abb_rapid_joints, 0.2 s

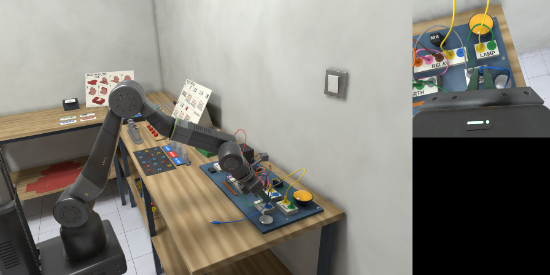R joints 25 40 74 12 32 -19, 650 -314 869, 55 -13 -82, -23 -97 0, 10. Torso joints 314. Base. Camera 52 -1012 1483, 44 81 -38, 87 -49 -6
MoveAbsJ [24.7,39.8,74.0,12.2,32.5,-19.5], vmax, fine, tool0;
g_MoveTo 9.7;
Set_torso [314.3];
Set_base [0.0,0.0,0.0];

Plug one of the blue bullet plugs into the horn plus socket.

MoveAbsJ [24.7,39.9,74.0,12.2,32.4,-19.4], vmax, fine, tool0;
g_MoveTo 0.0;
Set_base [0.0,0.1,0.0];
